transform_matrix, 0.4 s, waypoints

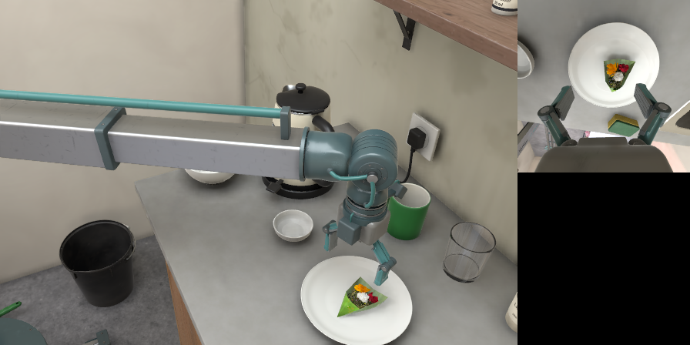R 846 -647 85, 0 0 -100, 31 -95 0, 96. Base. Camera 444 -1078 732, 35 71 -62, 90 -45 0
matrix: 0.952 0.305 0.000 0.846 0.305 -0.952 0.000 -0.647 0.000 0.000 -1.000 0.085; gripper: 0.096
base: 0.000 0.000 0.000

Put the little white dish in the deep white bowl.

matrix: 0.952 0.305 -0.001 0.830 0.305 -0.952 0.000 -0.473 -0.001 0.000 -1.000 0.070
